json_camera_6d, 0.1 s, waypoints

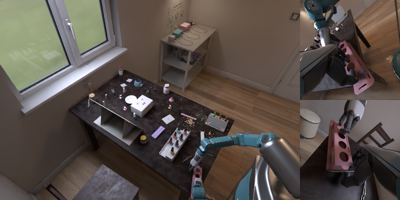R 320 504 1339, -3 73 69, -77 42 -48, 23, tips 16 20 107, 16 73 108, 6 43 74. L 312 596 1218, -1 71 70, -26 68 -69, 16, tips 17 -25 106, 17 -69 108, 6 -44 74. Base. Camera 2058, 0 -71 -71
{"right": {"position": [0.320, 0.504, 1.339], "rotation": [0.641, 0.543, -0.542, -0.766, 0.422, -0.484], "gripper": 0.023, "thumb": [0.016, 0.020, 0.107], "index": [0.016, 0.073, 0.108], "middle": [0.006, 0.043, 0.074]}, "left": {"position": [0.312, 0.596, 1.218], "rotation": [0.966, 0.186, -0.179, -0.258, 0.680, -0.687], "gripper": 0.016, "thumb": [0.017, -0.025, 0.106], "index": [0.017, -0.069, 0.108], "middle": [0.006, -0.044, 0.074]}, "base": [0.000, 0.000, 0.000]}

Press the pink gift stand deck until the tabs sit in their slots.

{"right": {"position": [0.319, 0.504, 1.335], "rotation": [0.648, 0.546, -0.531, -0.761, 0.424, -0.491], "gripper": 0.023, "thumb": [0.016, 0.021, 0.106], "index": [0.016, 0.073, 0.107], "middle": [0.006, 0.043, 0.074]}, "left": {"position": [0.313, 0.601, 1.221], "rotation": [0.966, 0.185, -0.180, -0.257, 0.674, -0.693], "gripper": 0.018, "thumb": [0.017, -0.026, 0.106], "index": [0.015, -0.075, 0.111], "middle": [0.006, -0.044, 0.074]}, "base": [-0.001, 0.000, -0.001]}
